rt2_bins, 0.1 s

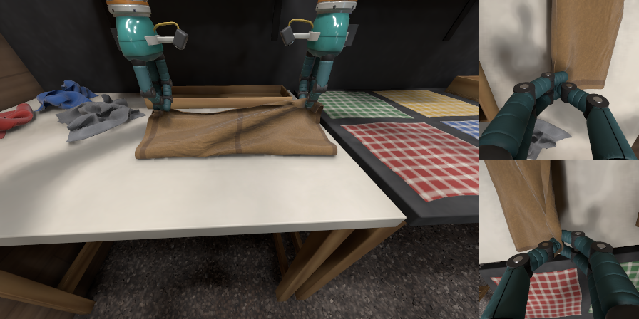R 550 -181 82, 0 0 -100, 100 -10 0, 0, tips 0 -5 146, 12 6 147, -12 6 147. L 553 152 78, 1 -1 -100, -100 7 -1, 0, tips 0 -1 143, 12 4 145, -12 4 144. Base. Head -3 40. Camera 193 -4 213, 77 -4 -64, -5 -100 0

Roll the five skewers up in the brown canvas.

0 131 128 121 128 128 128 254 128 128 128 128 128 128 128 128 128 131 128 121 128 128 128 255 128 128 128 128 128 128 128 128 128 128 128 128 128 128
